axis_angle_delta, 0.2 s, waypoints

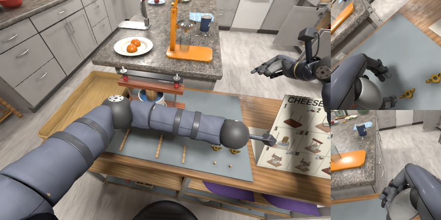R 598 -321 269, 36 59 -72, 85 -52 0, 0, tips 21 44 80, 17 47 124, 6 43 75, -10 40 66, -22 39 60. L 411 -192 92, 0 -1 -100, -98 17 0, 34, tips 15 -22 124, 24 -70 125, 6 -72 125, -10 -40 65, -21 -39 59. Base. Head 2 51. Camera 127 2 598, 63 2 -77, 4 -100 0

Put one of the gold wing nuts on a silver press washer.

right position: 0.0 0.0 0.0; thumb: 0.0 0.0 0.0; index: 0.0 0.1 0.1; middle: 0.0 0.0 0.0; ring: 0.0 0.0 0.0; little: 0.0 0.0 0.0
left position: -1.3 -1.1 -1.9; rotation: 0.59 -0.44 0.67 0.4; gripper: 3.6; thumb: 0.0 0.1 0.0; index: 0.0 -0.1 0.0; middle: 0.1 0.0 0.0; ring: 0.0 0.0 0.1; little: 0.0 0.0 0.1
base: 0.0 0.0 0.0
head: 0.1 0.0
